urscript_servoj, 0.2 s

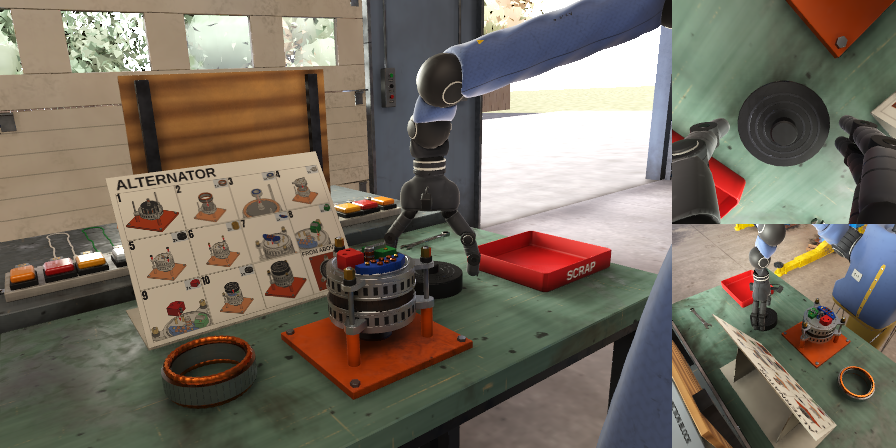R joints 133 28 -121 114 -67 30 126, 680 -108 870, 0 1 -100, 70 71 1, 141, tips 0 -82 177, 15 81 179, -15 81 178. Torso joints 398. Base. Camera -76 459 1207, 87 -42 -26, -45 -89 -6
servoj([2.3275, 0.4915, -2.1084, 1.9907, -1.1682, 0.5321, 2.2076])
rq_move(20)
set_thumb([0.000, -0.082, 0.177])
set_index([0.015, 0.081, 0.179])
set_middle([-0.015, 0.081, 0.178])
set_torso([0.398])
set_base([0.000, 0.000, 0.0000])

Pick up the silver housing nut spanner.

servoj([2.3670, 0.4895, -2.1018, 1.9606, -1.1968, 0.5867, 2.1832])
rq_move(45)
set_thumb([0.000, -0.075, 0.177])
set_index([0.015, 0.071, 0.178])
set_middle([-0.015, 0.070, 0.178])
set_base([0.000, 0.000, 0.0002])
